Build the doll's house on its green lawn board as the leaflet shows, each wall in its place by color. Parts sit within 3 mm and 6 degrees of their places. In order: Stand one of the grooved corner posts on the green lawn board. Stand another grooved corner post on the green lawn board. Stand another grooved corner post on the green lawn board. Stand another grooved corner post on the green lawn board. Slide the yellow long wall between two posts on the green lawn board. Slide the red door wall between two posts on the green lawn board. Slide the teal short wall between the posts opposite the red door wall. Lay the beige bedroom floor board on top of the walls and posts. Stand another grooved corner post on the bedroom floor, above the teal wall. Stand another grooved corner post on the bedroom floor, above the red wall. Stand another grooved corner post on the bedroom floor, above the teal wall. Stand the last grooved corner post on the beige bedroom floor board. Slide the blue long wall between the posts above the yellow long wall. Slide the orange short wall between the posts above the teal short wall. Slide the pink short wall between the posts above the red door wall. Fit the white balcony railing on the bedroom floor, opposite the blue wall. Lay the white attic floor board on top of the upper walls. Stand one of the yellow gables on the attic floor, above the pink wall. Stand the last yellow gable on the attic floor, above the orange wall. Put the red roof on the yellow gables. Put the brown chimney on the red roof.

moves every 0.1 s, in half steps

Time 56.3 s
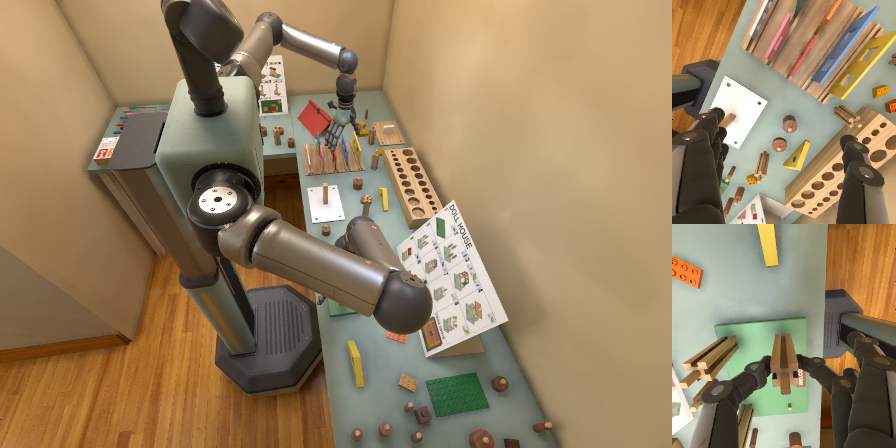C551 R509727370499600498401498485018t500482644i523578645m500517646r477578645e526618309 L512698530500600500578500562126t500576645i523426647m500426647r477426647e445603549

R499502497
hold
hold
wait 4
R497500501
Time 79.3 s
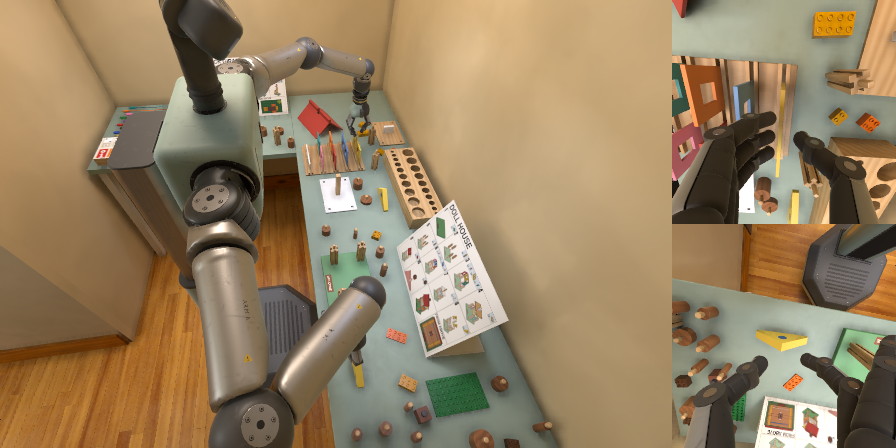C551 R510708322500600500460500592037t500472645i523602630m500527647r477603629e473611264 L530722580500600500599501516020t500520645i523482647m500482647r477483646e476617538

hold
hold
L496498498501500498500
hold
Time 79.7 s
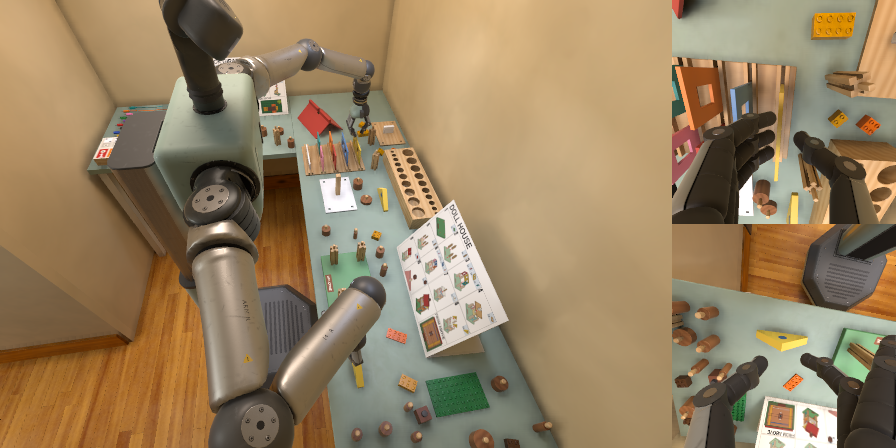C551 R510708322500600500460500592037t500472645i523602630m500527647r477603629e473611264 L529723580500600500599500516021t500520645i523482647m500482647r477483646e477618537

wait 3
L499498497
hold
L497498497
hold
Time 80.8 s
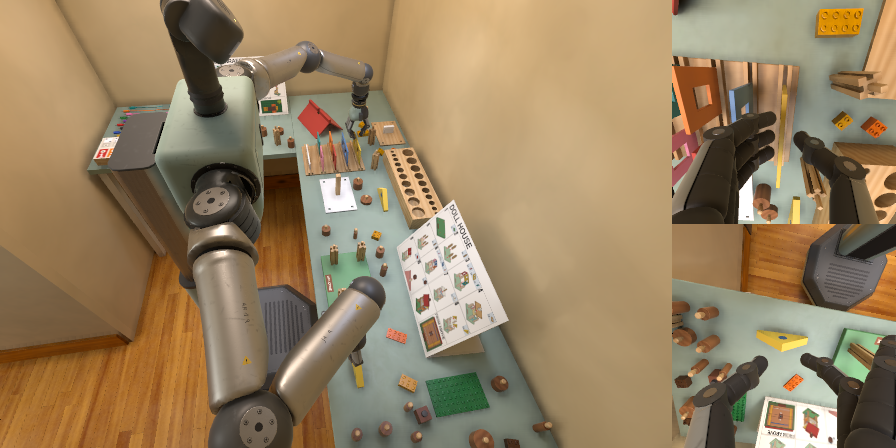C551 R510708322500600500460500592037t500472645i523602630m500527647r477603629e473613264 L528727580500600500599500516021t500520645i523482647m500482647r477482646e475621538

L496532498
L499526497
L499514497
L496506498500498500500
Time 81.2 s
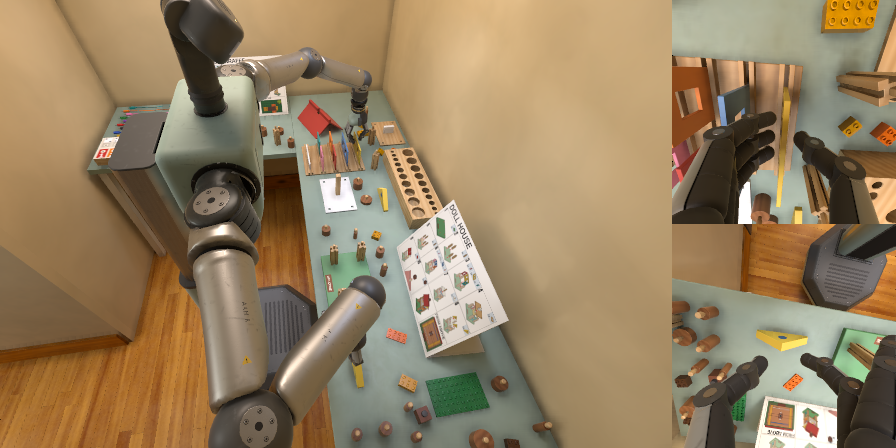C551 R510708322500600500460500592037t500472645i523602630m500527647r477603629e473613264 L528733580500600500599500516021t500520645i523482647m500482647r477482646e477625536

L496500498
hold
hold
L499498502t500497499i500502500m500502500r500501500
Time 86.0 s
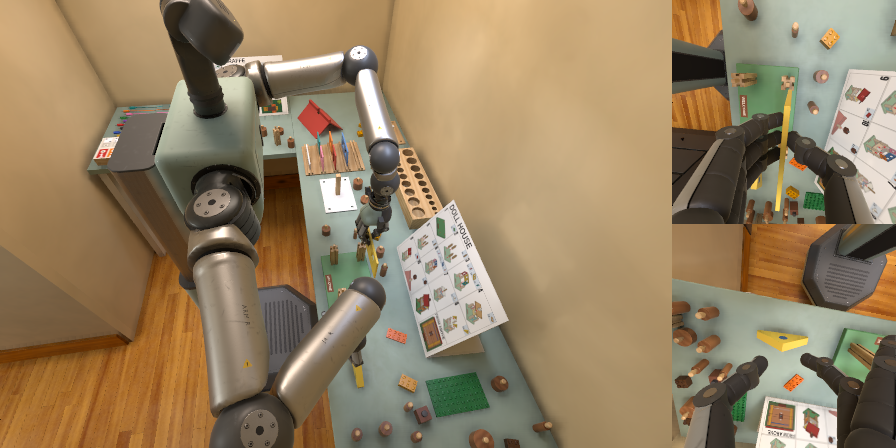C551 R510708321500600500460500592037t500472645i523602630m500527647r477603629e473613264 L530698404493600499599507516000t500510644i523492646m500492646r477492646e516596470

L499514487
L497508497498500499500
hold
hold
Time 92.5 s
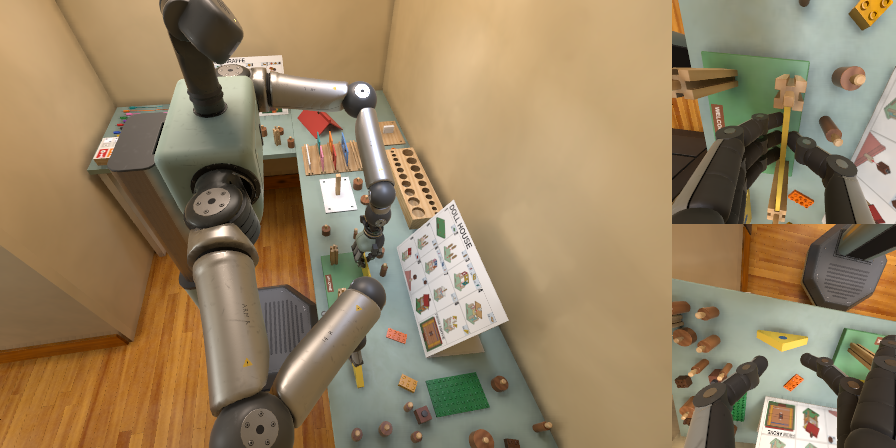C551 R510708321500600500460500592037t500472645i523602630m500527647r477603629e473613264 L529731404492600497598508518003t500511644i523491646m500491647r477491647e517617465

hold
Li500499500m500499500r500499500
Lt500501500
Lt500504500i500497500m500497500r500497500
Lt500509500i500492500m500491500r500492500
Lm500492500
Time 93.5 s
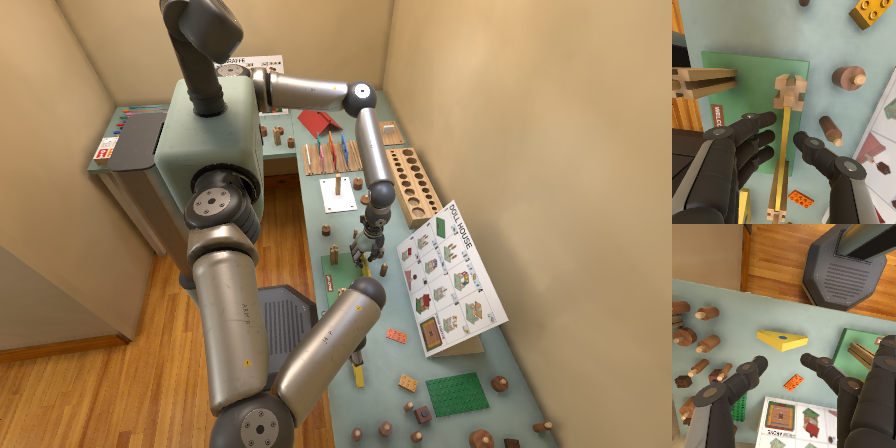C551 R510708321500600500460500592037t500472645i523602630m500527647r477603629e473613264 L529731404492600497598508518020t500520645i523482647m500482647r477482647e517617465

L498460504
L495436517
L488430552
L484440585
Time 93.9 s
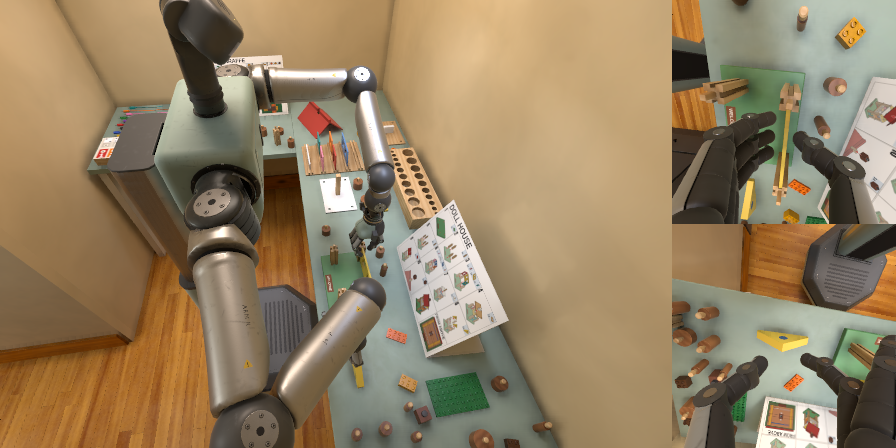C551 R510708321500600500460500592037t500472645i523602630m500527647r477603629e473613264 L528719408492600497598508518020t500519645i523482647m500482647r477482647e517610472

L480468614501502498500
L477492626e473478606
L476502629e465482605
L476502629501500498500e455486607
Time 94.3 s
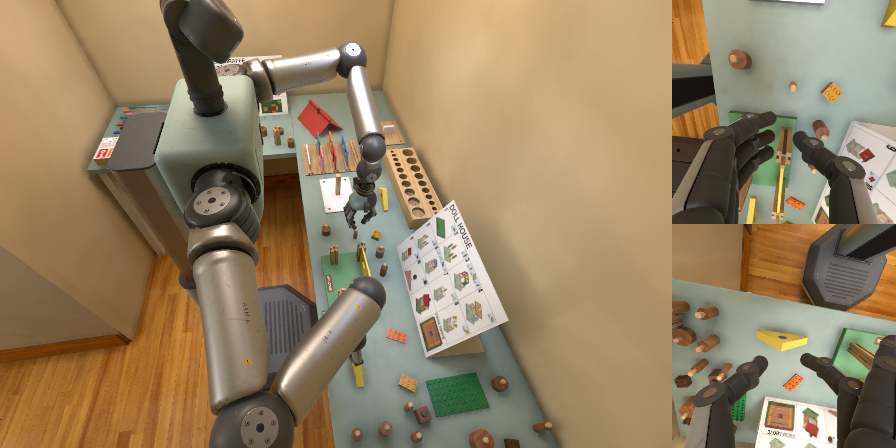C551 R510708322500600500460500591037t500472645i523602630m500527647r477603629e473613264 L523716437494600497598507517020t500519645i523482647m500482647r477482647e511604496

L476502629e446486607
L476500629e438490602
L478500630501500498500e425508607
L476502629e412522605
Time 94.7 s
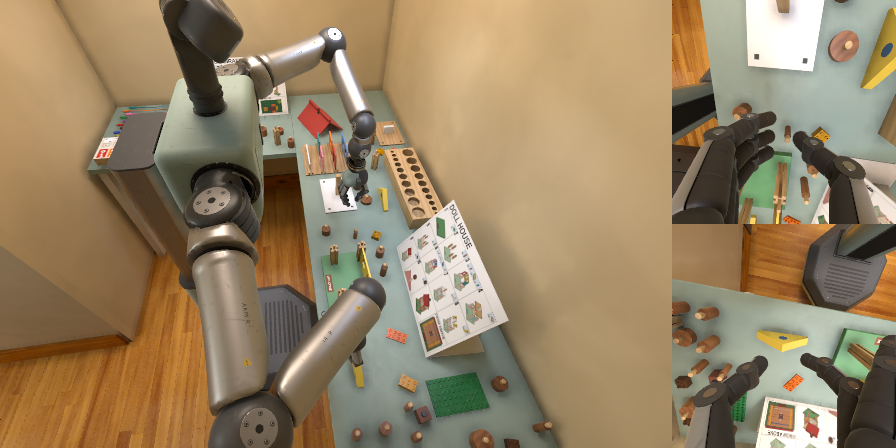C551 R510708321500600500460500592037t500472645i523602630m500527647r477603629e473612264 L518716465495600497598505517020t500519645i523482647m500482647r477482647e497603520

L477502627502500496500e403524597
L476504629e399518585
L479500626501502498500e399516571
L478502628501502498500e397522560
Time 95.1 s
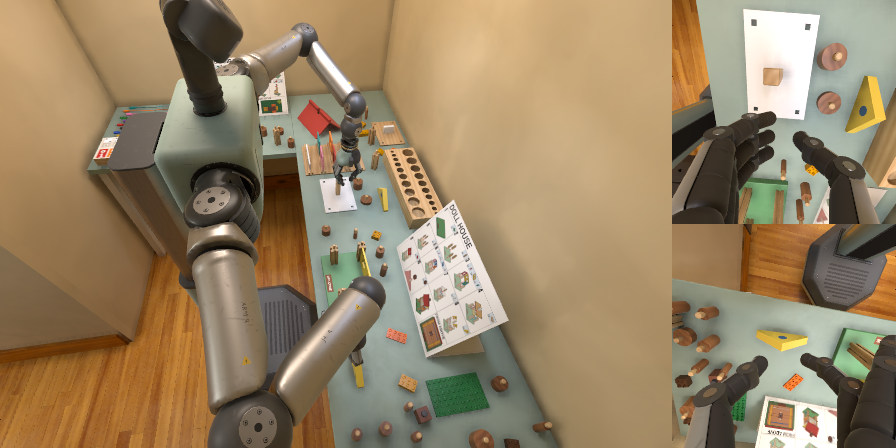C551 R510708322500600500460500592037t500472645i523602630m500527647r477603629e473613264 L514717490497600498599503516020t500519645i523482647m500482647r477482647e474607539

L477504627503500497500e403516547
L478502628e409508538
L478500628e417504529
L477500626501500498500e426502520
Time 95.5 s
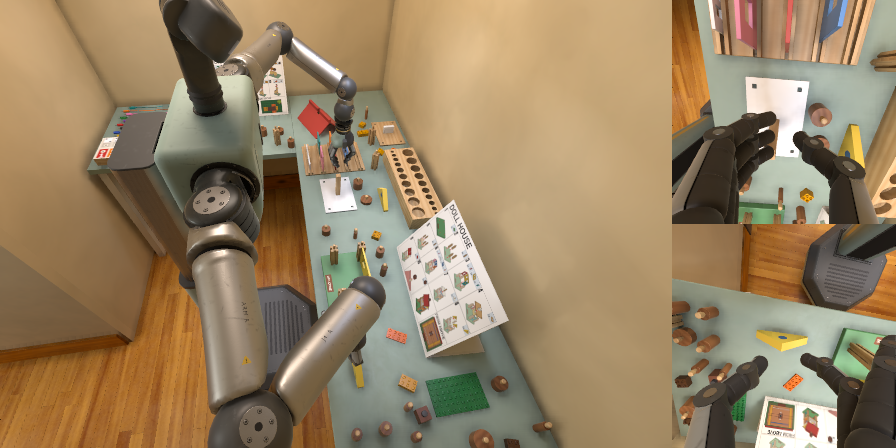C551 R510708322500600500460500592037t500472645i523602630m500527647r477603629e473613264 L508717522498600498599502516020t500519645i523482647m500482647r477482647e453610548

L481502616502502496500e439510515
L484502606e453514508
L484504591
L485508579
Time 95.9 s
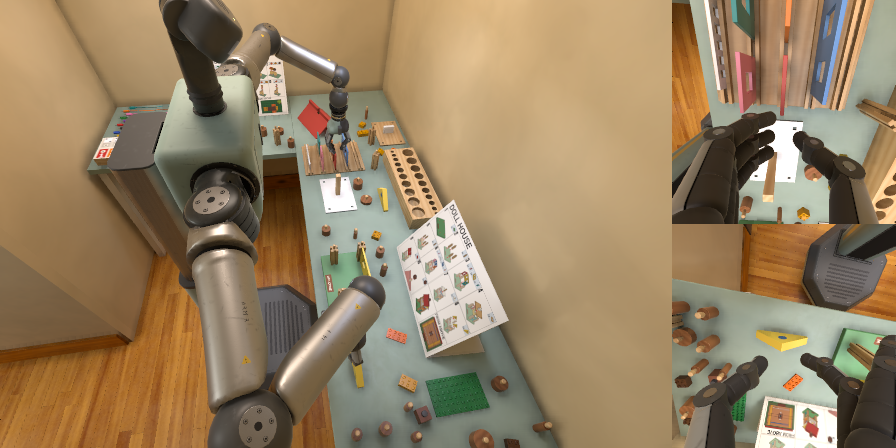C551 R510708322500600500460500592037t500472645i523602630m500527647r477603629e473613264 L505719545499600499599501515020t500519645i523482647m500482647r477482647e441612550

L489512561
L491516544
L493518525
L498514510501500498500
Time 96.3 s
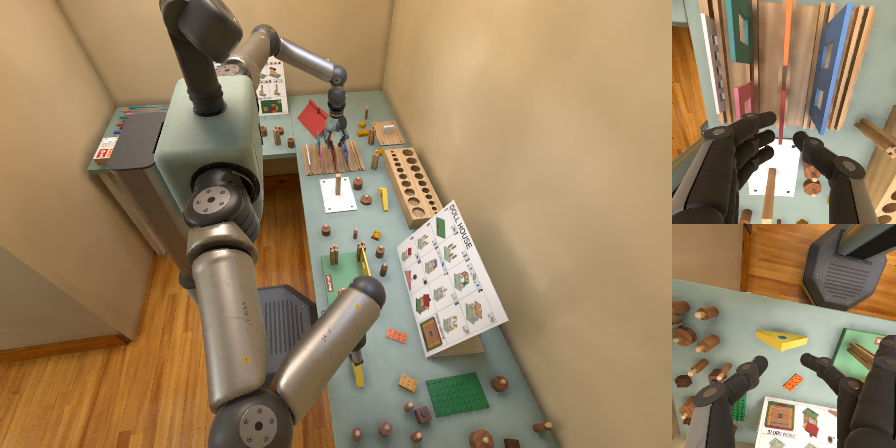C551 R510708322500600500460500592037t500472645i523602630m500527647r477603629e473613264 L503722553500600499599501515020t500519645i523482647m500482647r477482647e440613550

L499508502
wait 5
L499498497
hold
L499498497
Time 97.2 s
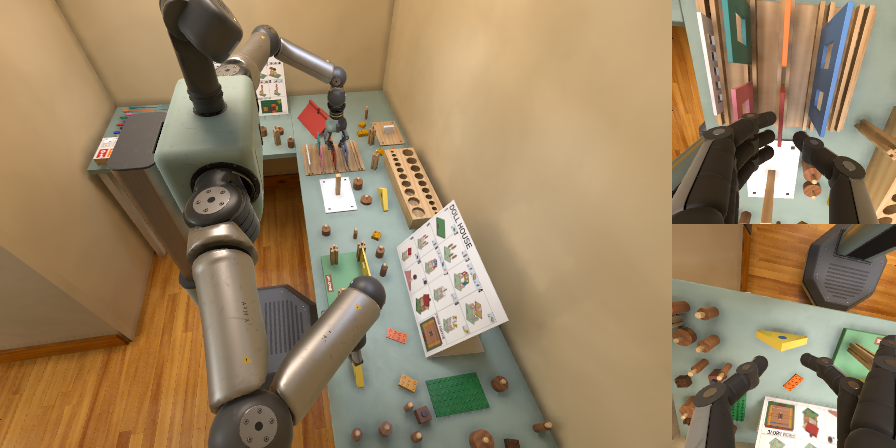C551 R510708322500600500460500592037t500472645i523602630m500527647r477603629e473613264 L503723553500600499599500515020t500519645i523482647m500482647r477482647e440613550

hold
hold
L494516504503498499500
L490534509
L491538505
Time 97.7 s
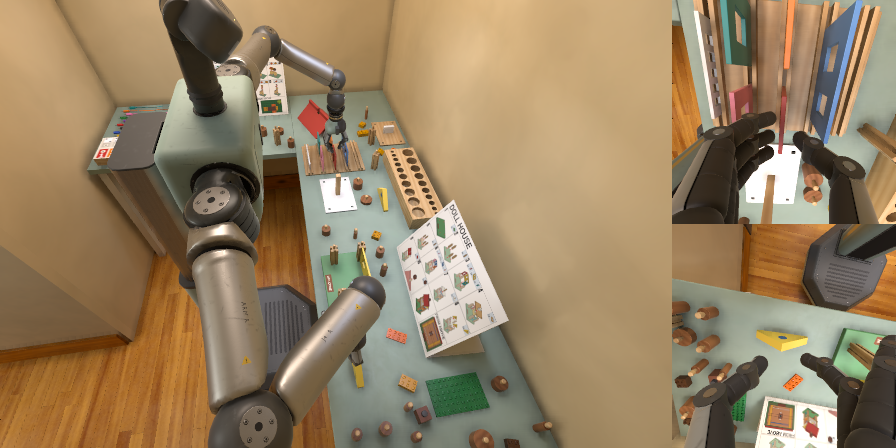C551 R510708322500600500460500592037t500472645i523602630m500527647r477603629e473613264 L502727554500600500599500516020t500519645i523482647m500482647r477482647e441614550

L496532500
L496524498
L498514499
L498506499
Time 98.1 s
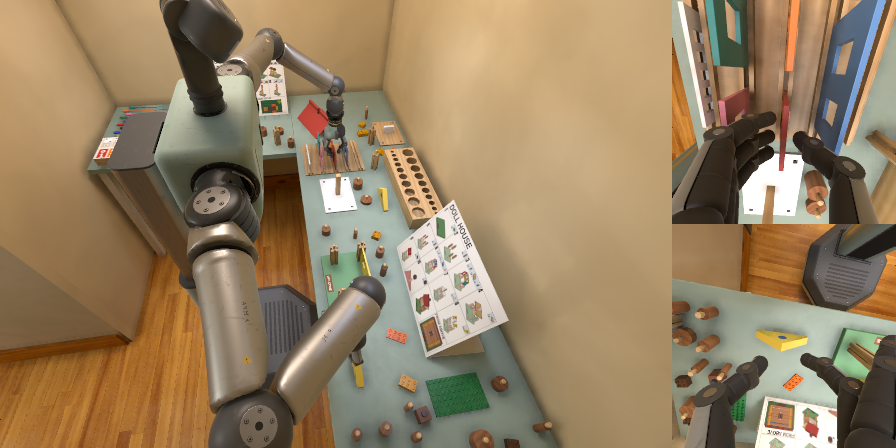C551 R510708322500600500460500592037t500472645i523602630m500527647r477603629e473613264 L502733554500600500599500516020t500519645i523482647m500482647r477482647e443615550

hold
hold
Lt500497500i500502500m500502500r500502500
Lt500494500i500505500m500505500r500505500
Li500505500m500505500r500505500
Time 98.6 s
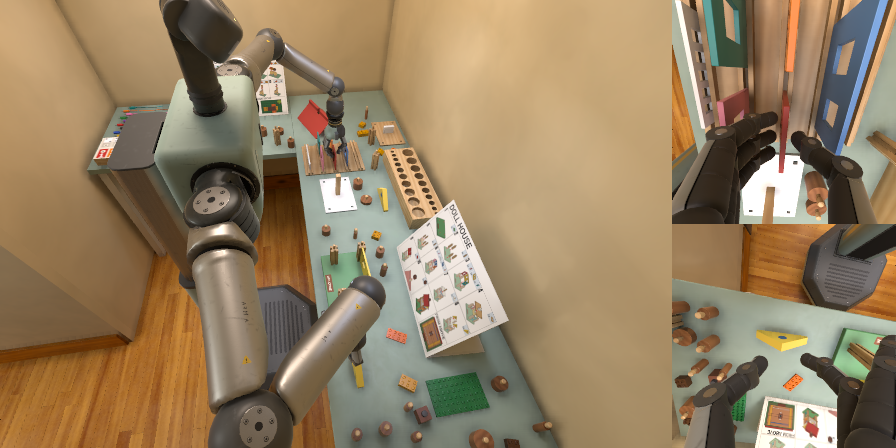C551 R510708322500600500460500592037t500472645i523602630m500527647r477603629e473613264 L502733554500600500599500516014t500516645i523485647m500485647r477485647e443615550

Lt500494500i500505500m500505500r500506500
Lt500494500i500505500m500506500r500506500
Lt500494500i500505500m500505500r500506500
Lt500494500i500505500m500506500r500506500
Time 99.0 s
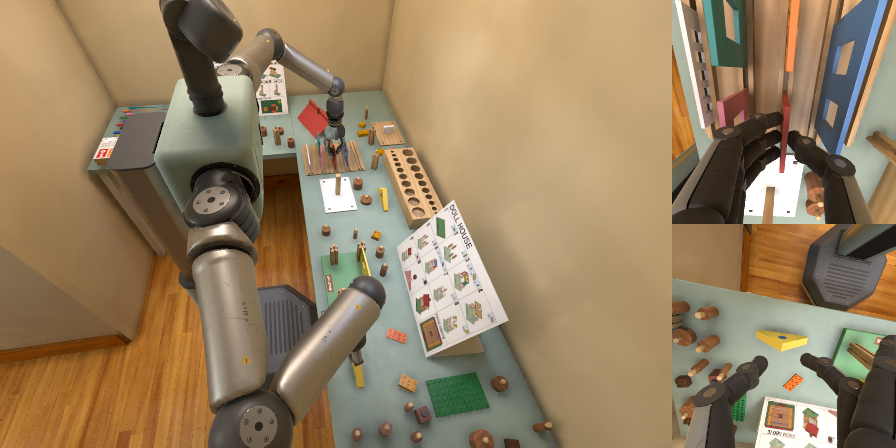C551 R510708322500600500460500592037t500472645i523602630m500527647r477603629e473613264 L502733554500600500599500516004t500511646i523490647m500490647r477490647e443615550

Lt500498499i500501499m500501499r500502499
Lt500489494i500505497m500506497r500506497
Lt500479488i500510495m500511495r500511495
L498494499t500473483i500514493m500514493r500514493
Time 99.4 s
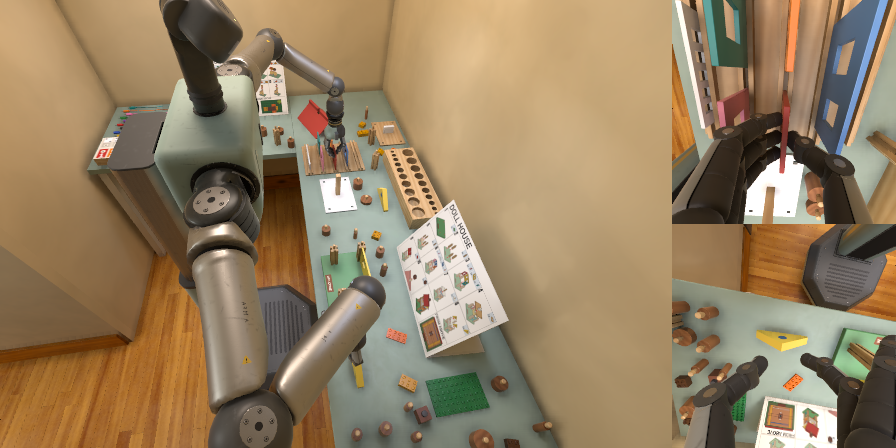C551 R510708322500600500460500592037t500472645i523602630m500527647r477603629e473613264 L502733554500600500599500516001t500510645i523491646m500491647r477491647e443615550

L498468499t500474485i500514494
L498434499r500515493
L497408497t500475485m500514494
L498392490
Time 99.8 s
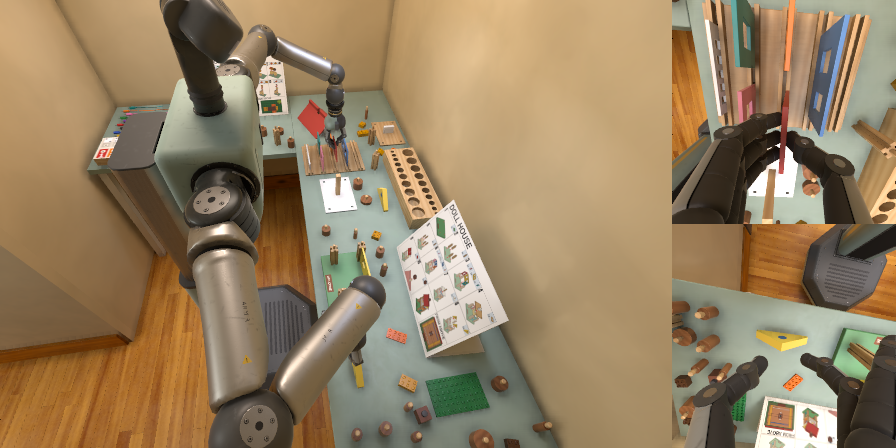C551 R510708322500600500460500592037t500472645i523602630m500527647r477603629e473613264 L502721554501600500599499516000t500509644i523491646m500491646r477492647e437613550

L499394467499508502500
L502408440501520503500
L504440412502526501500
L506468391502530501500
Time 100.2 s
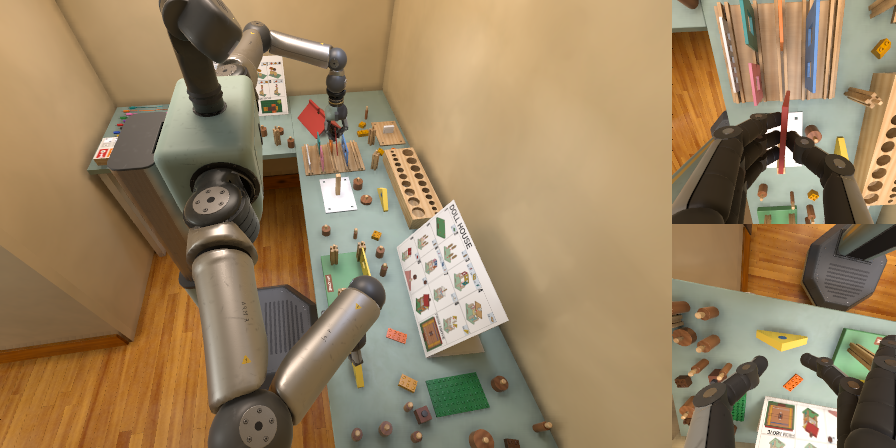C551 R510708322500600500460500592037t500472645i523602630m500527647r477603629e473613264 L503701539501600501600499502000t500509644i523491646m500491646r477492647e434611551

L507486381501536503500
L508496379501538503500
L506500378501538503500
L506498378501540503500e583482484
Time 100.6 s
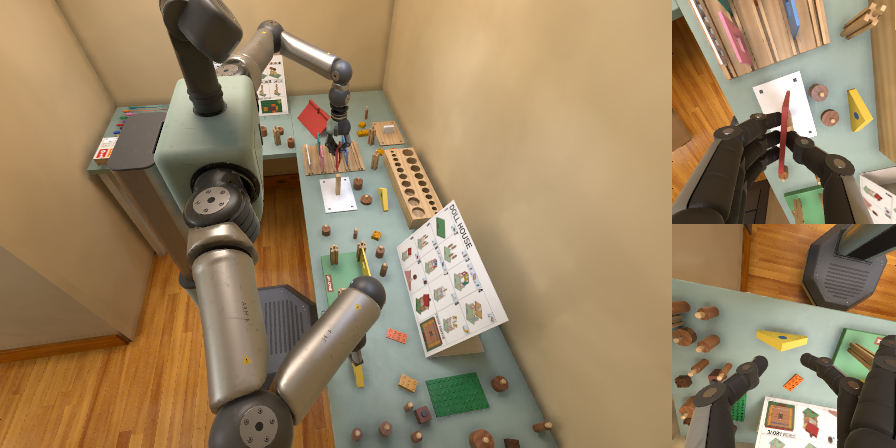C551 R510708322500600500460500592037t500472645i523602630m500527647r477603629e473613264 L506700513500600503596501473000t500509644i523491646m500491646r477492647e446609549

L507498381501542503500e596470475
L506498382502542501500e603460465
L506498382499544502500e610458450
L506496382501544503500e614470439
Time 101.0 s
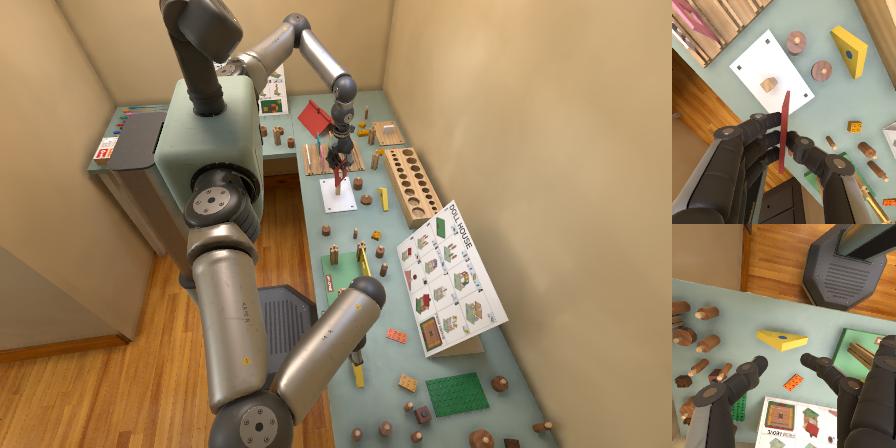C551 R510708322500600500460500592037t500472645i523602630m500527647r477603629e473613264 L508700487499600504582503443000t500509644i523491646m500491646r477492647e468601541

L506498382501542503500e612482429
L506500382499542502500e606484418
L506498382499544502500e602470403
L507498385501542503500e594472391
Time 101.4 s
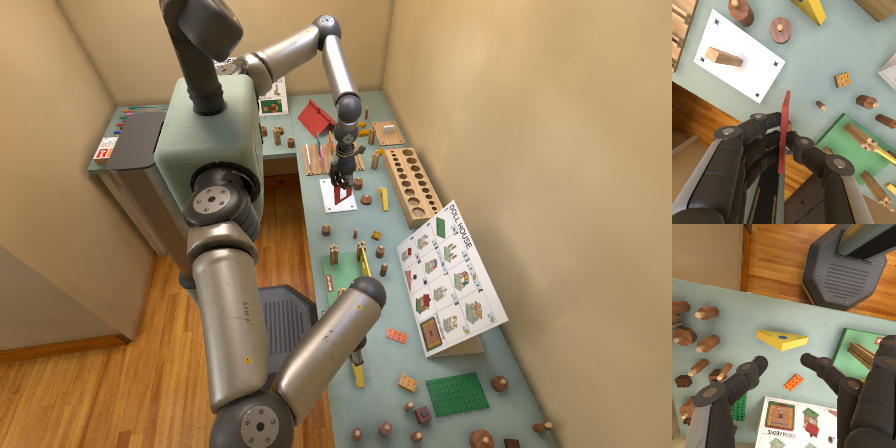C551 R510708322500600500460500591037t500472645i523602630m500527647r477603629e473612264 L510700461499600505559505420000t500509644i523491646m500491646r477492647e493596523

L506498382501540503500e584484384
L508496383501538503500
L505498389501536503500
L505500395499532502500
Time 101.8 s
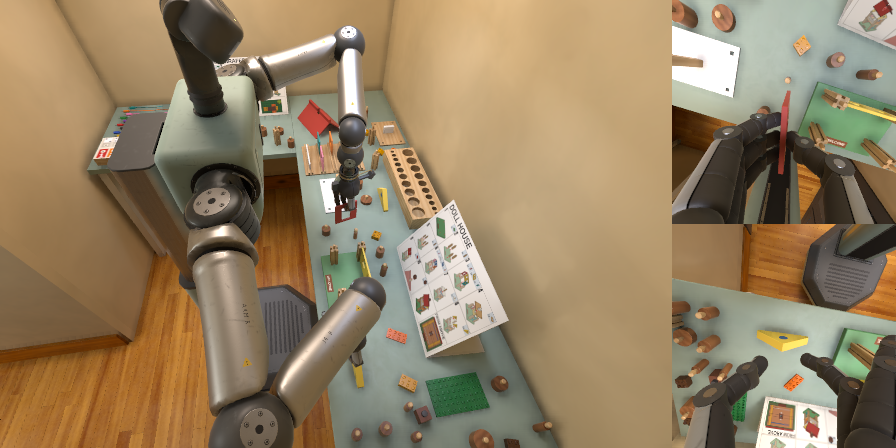C551 R510708321500600500460500592037t500472645i523602630m500527647r477603629e473613264 L512700435499600507535507406000t500509644i523491646m500491646r477492647e509594497

L505498410499526502500
L503498423500520500500e521484413
L501498437500516500500e512470424
L502498451500512500500t500476486i500515493m500515493e507484440
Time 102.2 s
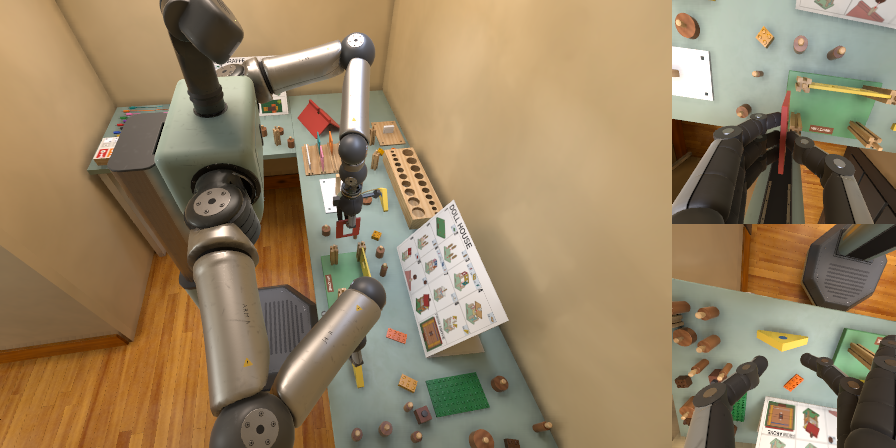C551 R510708321500600500460500592037t500472645i523602630m500527647r477603629e473613264 L513700418499600508520508402000t500509644i523491646m500491646r477492647e514591478

L502498466500508500500e505498463
L501498478e503502477
L500500491498502499500e501502487
hold
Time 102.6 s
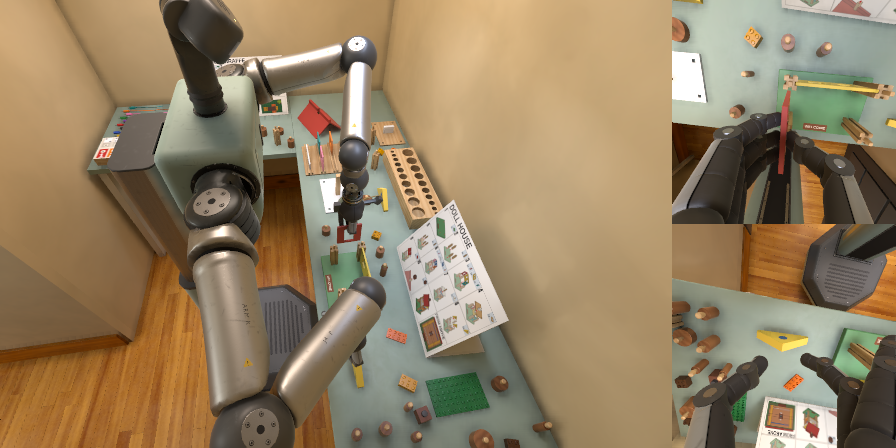C551 R510708321500600500460500591037t500472645i523602630m500527647r477603629e473613264 L514700414499600507517507402000t500509644i523491646m500491646r477492647e515591472

L497498501
hold
hold
hold
L496498505
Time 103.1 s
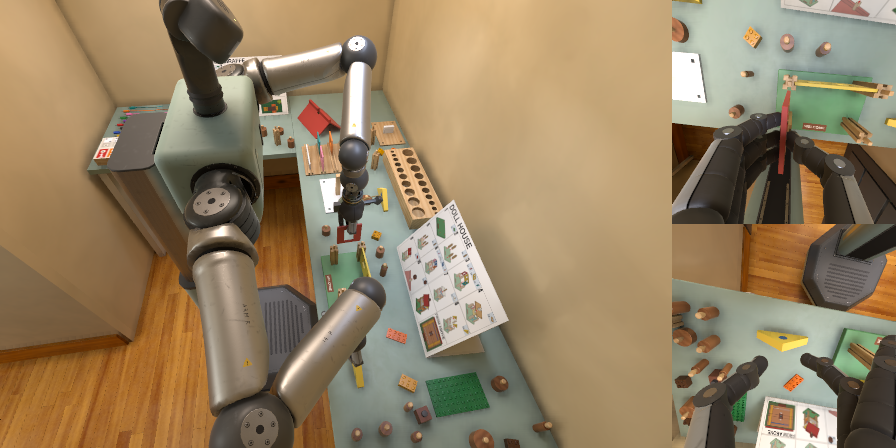C551 R510708321500600500460500592037t500472645i523602630m500527647r477603629e473613264 L514700414499600507517507402000t500509644i523491646m500491646r477492647e515591472

hold
L498500505
L498500504
hold
L497498501
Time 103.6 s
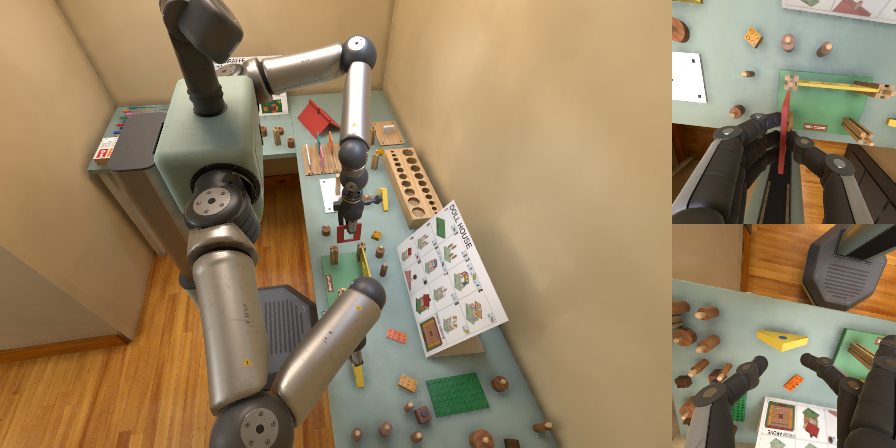C551 R510708321500600500460500592037t500472645i523602630m500527647r477603629e473613264 L514700414499600507517507402000t500509644i523491646m500491646r477492647e515591473

L497506501501502503500
L499518502
L502524501501502503500
L502522501
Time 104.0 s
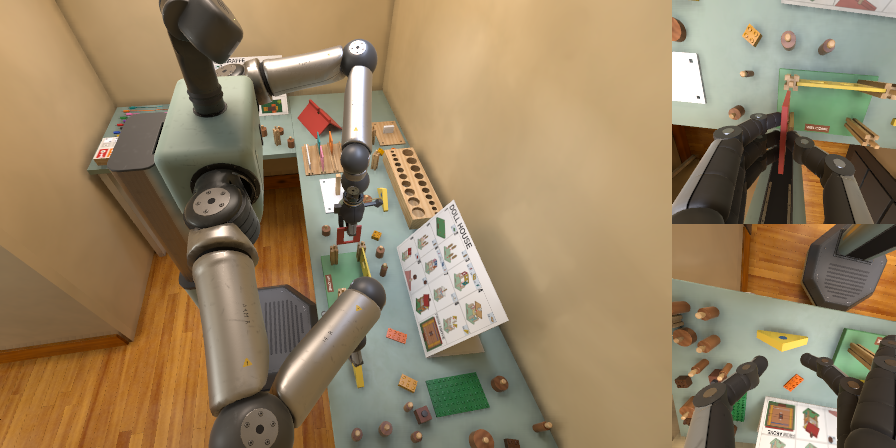C551 R510708321500600500460500592037t500472645i523602630m500527647r477603629e473613264 L514703414497600508516508402000t500509644i523491646m500491646r477492647e515593471

L499516502
L499510502
L499504502
hold
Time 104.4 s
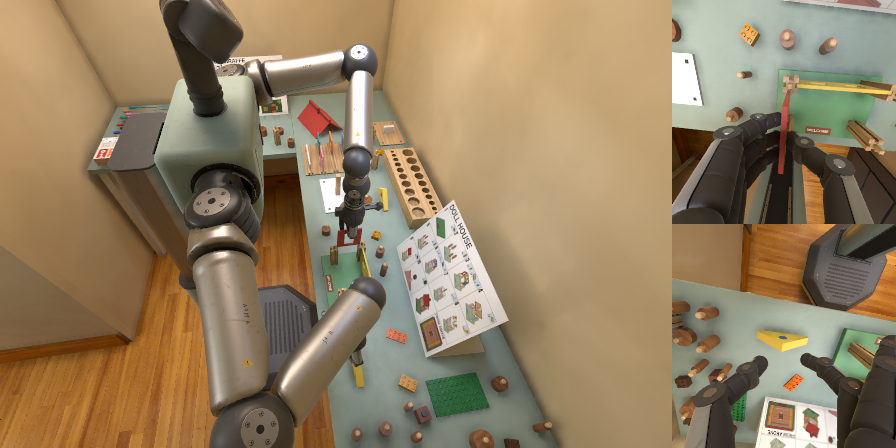C551 R510708321500600500460500592037t500472645i523602630m500527647r477603629e473613264 L515706414497600508516508402000t500509644i523491646m500491646r477492647e516595471

hold
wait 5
L497500501500502500500t500477487r500515492
L496504498
L496506498
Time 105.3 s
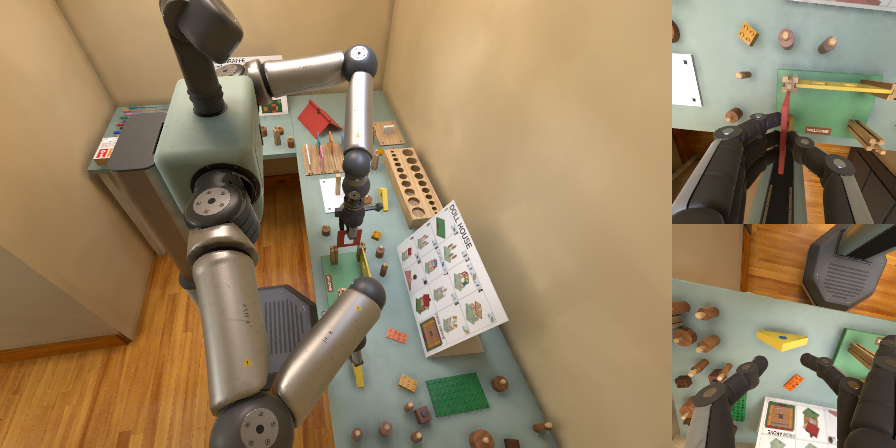C551 R510708321500600500460500592037t500472645i523602630m500527647r477603629e473613264 L514707414497600508515508401000t500509644i523491646m500491646r477492646e516595470

L496506500
L497508503
L497508503
L497506501
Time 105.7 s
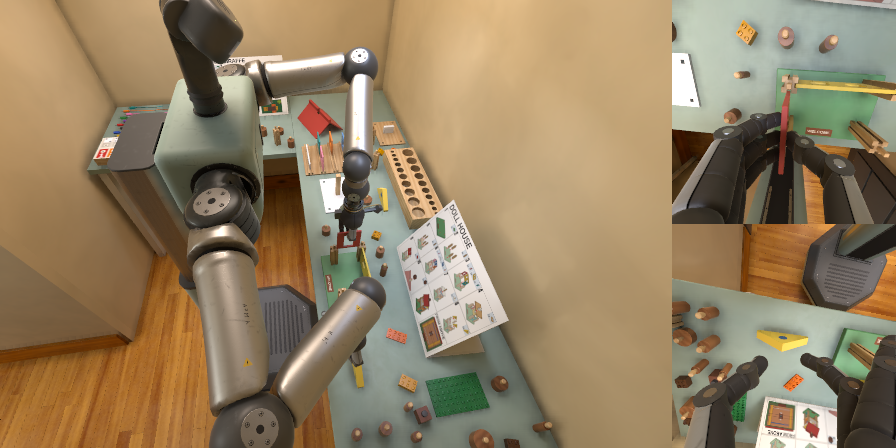C551 R510708321500600500460500592037t500472645i523602630m500527647r477603629e473613264 L514709414497600508515508401000t500509644i523491646m500491646r477492646e516597470

L497506501
L497506501
hold
hold
hold
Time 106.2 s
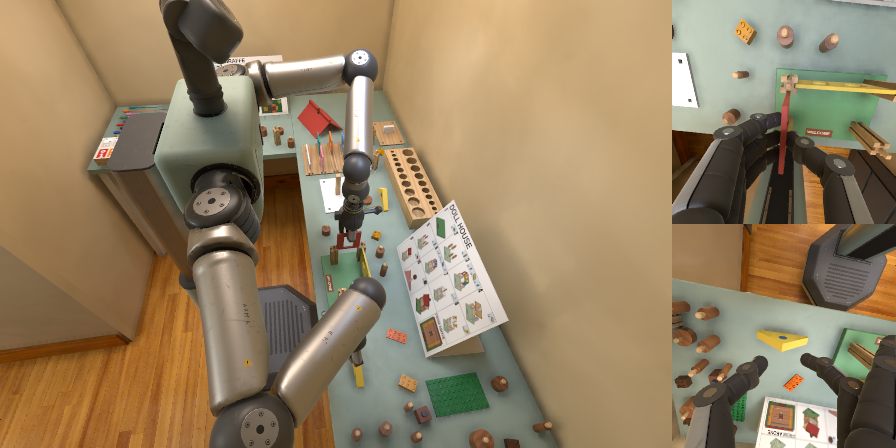C551 R510708321500600500460500592037t500472645i523602630m500527647r477603629e473613264 L514710414497600508515508401000t500509644i523491646m500491646r477492646e516598470

L498514504
L499532502
L497548501
L497556501
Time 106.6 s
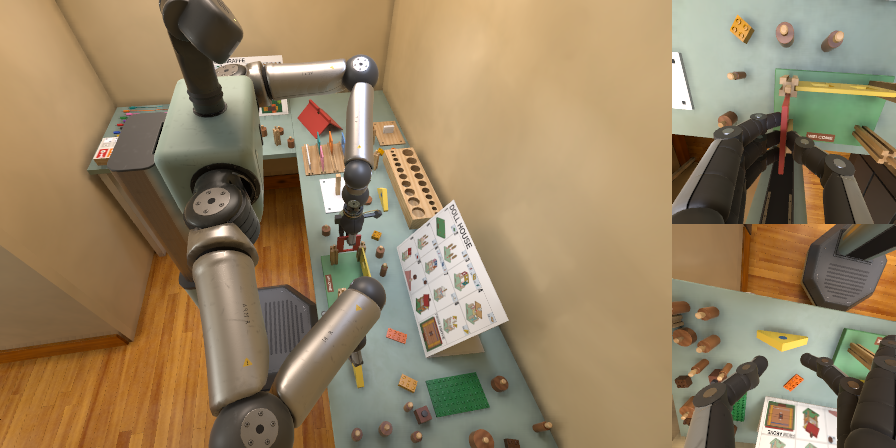C551 R510708321500600500460500592037t500472645i523602630m500527647r477603629e473613264 L514716414497600508515509401000t500509644i523491646m500491646r477492646e517602468

L499552502
L497544501
L496534500
L497526501
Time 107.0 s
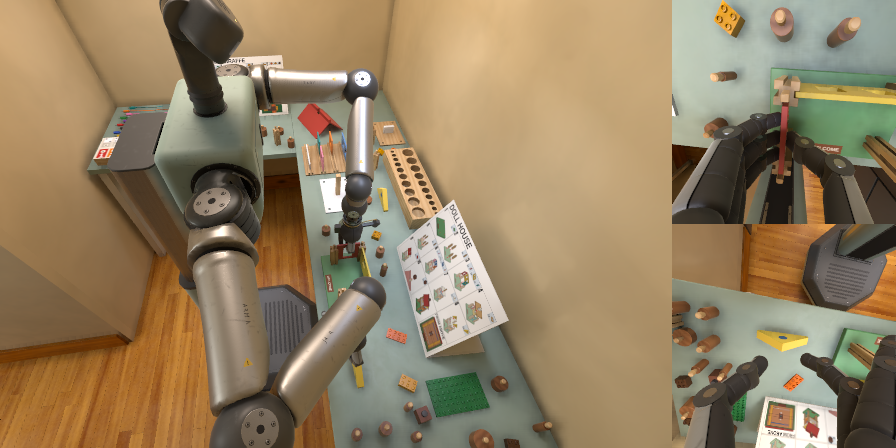C551 R510708321500600500460500592037t500472645i523602630m500527647r477603629e473613264 L514726414497600508515509401000t500509644i523491646m500491646r477492646e518610466

hold
L499502502
hold
hold
hold
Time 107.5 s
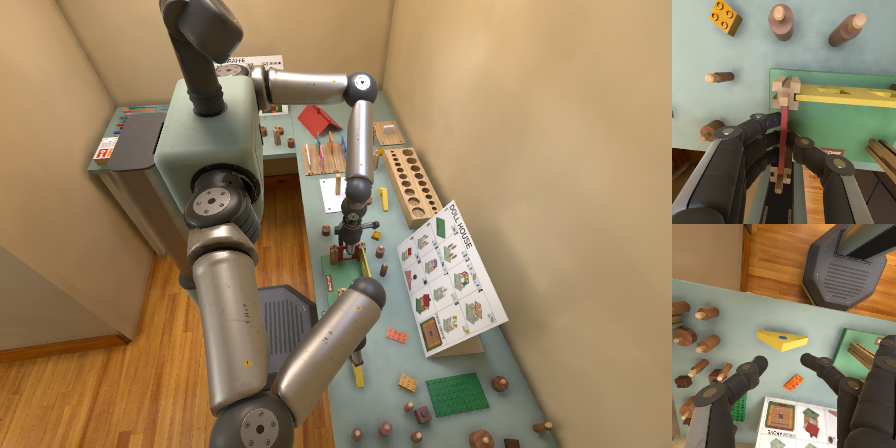C551 R510708321500600500460500592037t500472645i523602630m500527647r477603629e473613264 L514728414497600508515509401000t500509644i523491646m500491646r477492646e518611466

L497502501
L496508500
L496508500497500501500
L497506501
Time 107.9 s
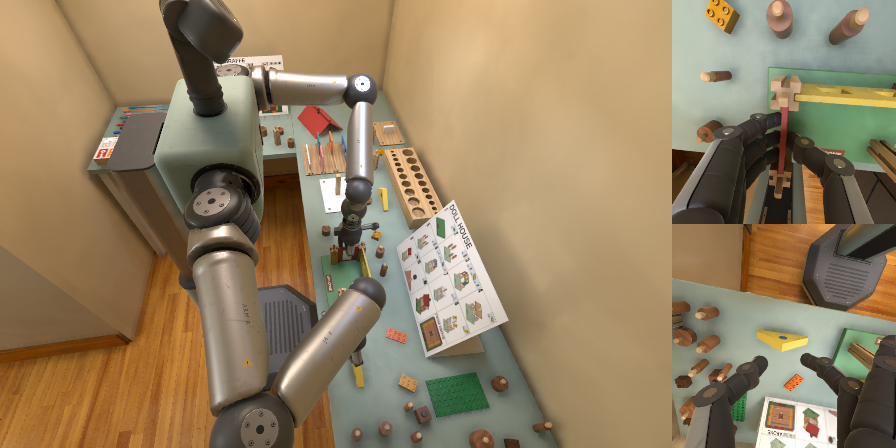C551 R510708321500600500460500592037t500472645i523602630m500527647r477603629e473613264 L514730414497600508515508401000t500509644i523491646m500491646r477492646e518612466

L499506502500500500500
L497506501
L497498501
hold
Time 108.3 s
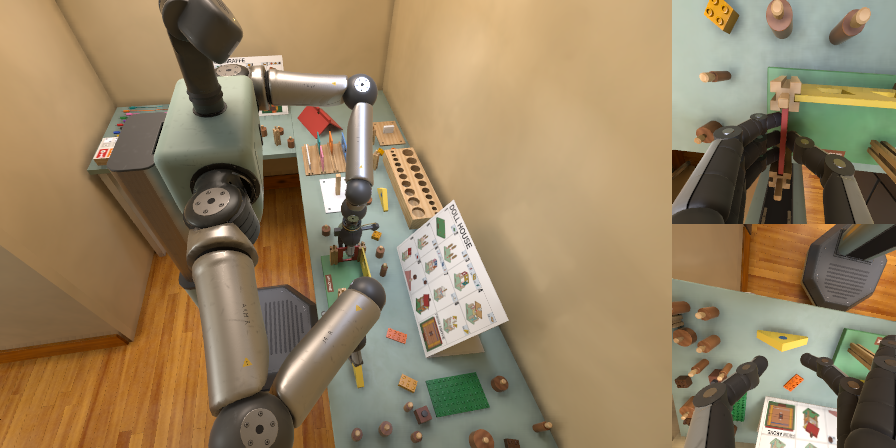C551 R510708321500600500460500592037t500472645i523602630m500527647r477603629e473612264 L514730414497600508515508401000t500509644i523491646m500491646r477492646e518613466

hold
hold
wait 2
Rt500498500i500499500m500501500r500499501
Rt500489503i500494504m500510502r500493505
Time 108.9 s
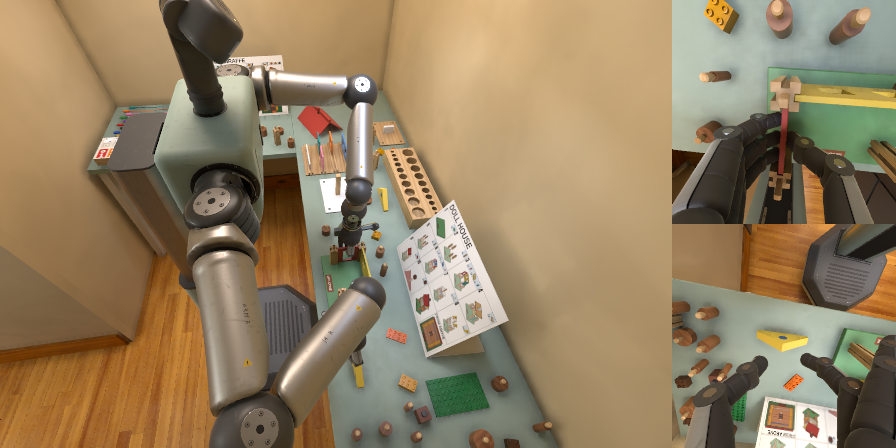C551 R510708321500600500460500591037t500472645i523601630m500527647r477603629e473613264 L514730414497600508515508401000t500509644i523491646m500491646r477492646e518613466

Rt500472505i500489509m500527504r500484512
Rt500461502i500483511m500535502r500476515
Rt500464498i500480510m500532498r500478513
Ri500485507m500523496r500485507
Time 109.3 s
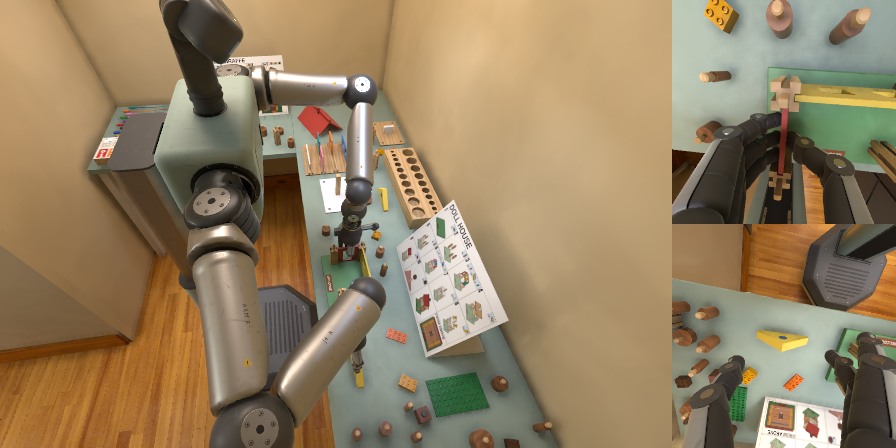C551 R510708321500600500460500592105t500438649i523582644m500561650r477581644e473613264 L514730414497600508515508401000t500509644i523491646m500491646r477492646e518613466

Rt500487496i500492503r500493503
Rm500506498
Rt500496498
Rt500500499i500497500m500498499r500497500 Lt500486493i500509496m500510496r500509496
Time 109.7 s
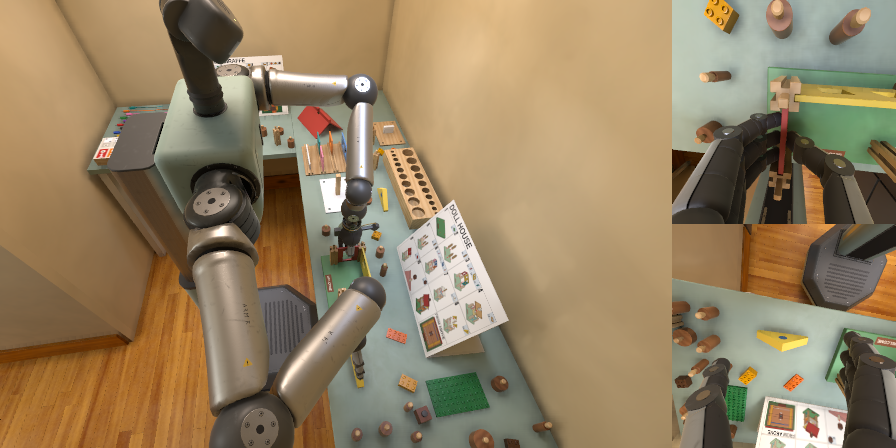C551 R510708321500600500460500592126t500426646i523574647m500573647r477574647e473613264 L514730414497600508515508401000t500509644i523491646m500491646r477492646e518613466

Rt500504499i500493500m500494500r500494500 Lt500498499i500502499m500502499r500502499
Rt500508500i500491500m500492500r500491500 Lt500501500i500499500m500499500r500499500
Rt500510500i500490500m500491500r500490500
Rt500510500i500490500m500490500r500490500 Lt500500499i500499500m500499500r500499500
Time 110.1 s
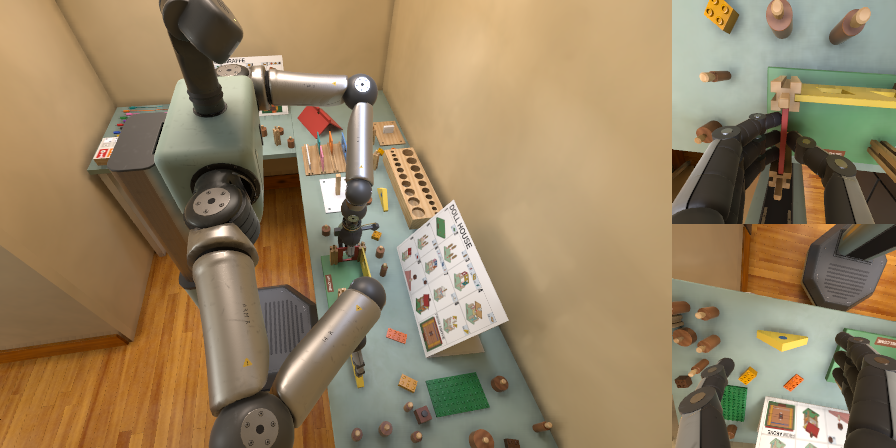C551 R510708321500600500460500592113t500433646i523564647m500564647r477564647e473613264 L514730414497600508515508401004t500511645i523489646m500490647r477490647e518612466

Rt500508499i500490499m500490499r500490499 Lt500501500i500499500
Rt500506499i500489499m500489499r500489499 Lt500504500i500496500m500496500r500496500
Rt500506499i500489500m500489500r500489500 Lt500509500i500493500m500492500r500493500
Rt500507499i500489500m500489500r500489500 Lm500493500
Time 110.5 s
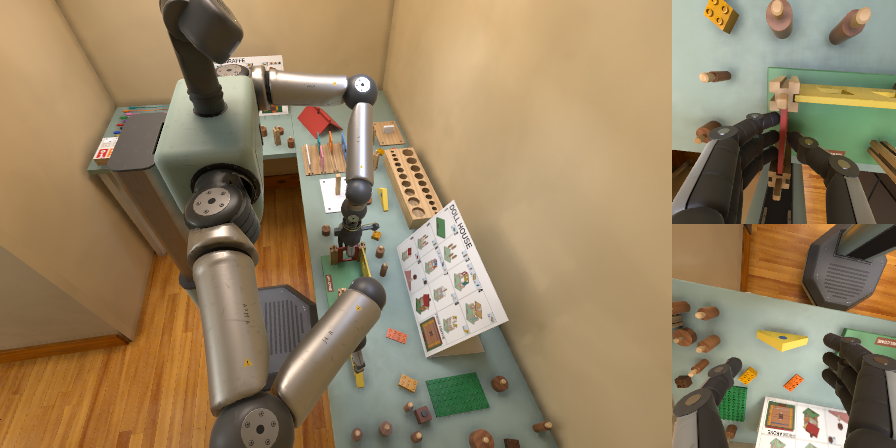C551 R510708321500600500460500592091t500442645i523551646m500551646r477551646e473613264 L514730414497600508515508401011t500514645i523486646m500486647r477486647e518613466

Rt500508499i500489500m500489500r500489500 Lt500505500m500496500
Rt500509500i500489500m500489500r500489500
Rt500509500i500489500m500489500r500489500
Rt500510500i500488500m500489500r500488500
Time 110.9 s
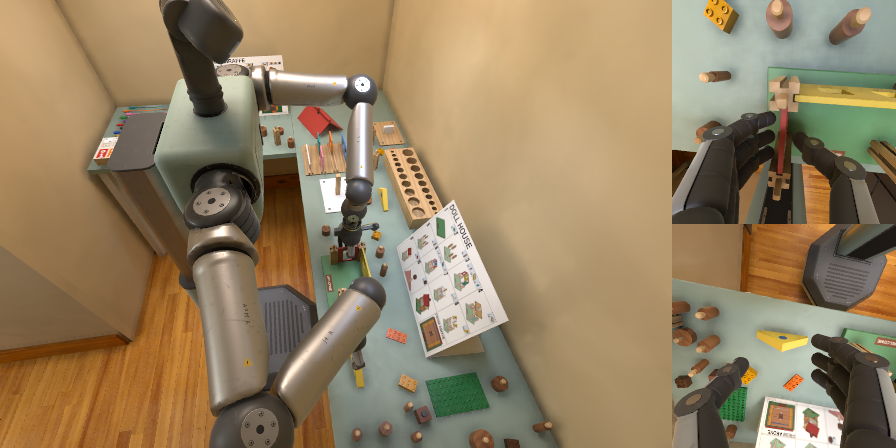C551 R510708321500600500460500592069t500451645i523538646m500538647r477538646e473613264 L514730414497600508515508401020t500519645i523482647m500482647r477482647e518613466

Rt500510500i500488500m500488500r500488500
Rt500510500i500488500m500488500r500488500
Rt500510500i500488500m500488500r500488500
Rt500511500i500495500m500495500r500495500
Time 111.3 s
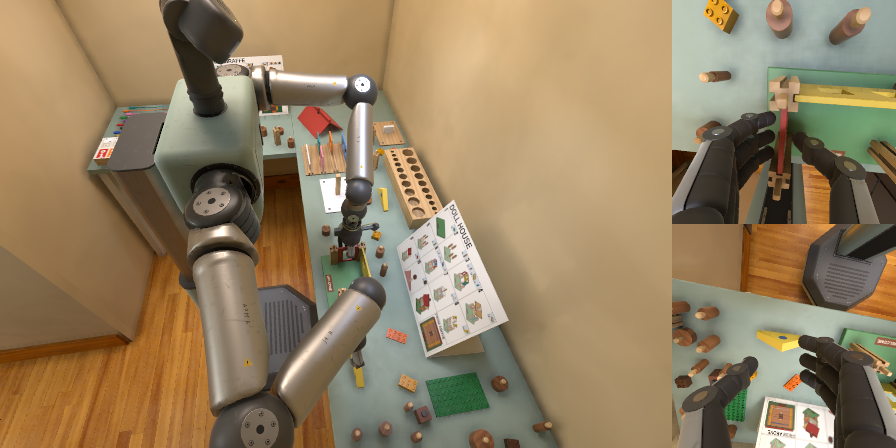C551 R510708321500600500460500592044t500462645i523523647m500524647r477523646e473613264 L514730414497600508515508401020t500519645i523482647m500482647r477482647e518613466

Rt500512500i500495500m500495500r500495500
Rt500512500m500496500r500497500
Rt500512500m500497500
Rt500504499i500497499m500497499r500497499
